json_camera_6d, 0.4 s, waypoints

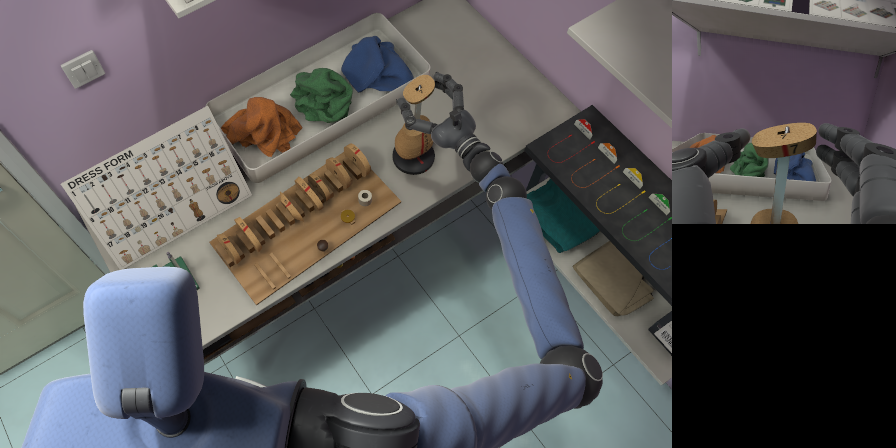R 216 -328 1675, -52 -74 41, 85 -51 15, 88, tips 0 -56 176, 15 55 178, -15 55 178. Base. Camera 1668, -5 -45 -89
{"arm": {"position": [0.216, -0.328, 1.675], "rotation": [-0.102, -0.429, -0.898, 0.845, -0.513, 0.150], "gripper": 0.088, "thumb": [0.000, -0.056, 0.176], "index": [0.015, 0.055, 0.178], "middle": [-0.015, 0.055, 0.178]}, "base": [0.000, 0.000, 0.000]}

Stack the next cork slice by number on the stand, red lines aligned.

{"arm": {"position": [0.217, -0.330, 1.677], "rotation": [-0.205, -0.320, -0.925, 0.820, -0.572, 0.016], "gripper": 0.090, "thumb": [0.000, -0.057, 0.176], "index": [0.015, 0.055, 0.178], "middle": [-0.015, 0.055, 0.178]}, "base": [0.000, 0.000, 0.000]}
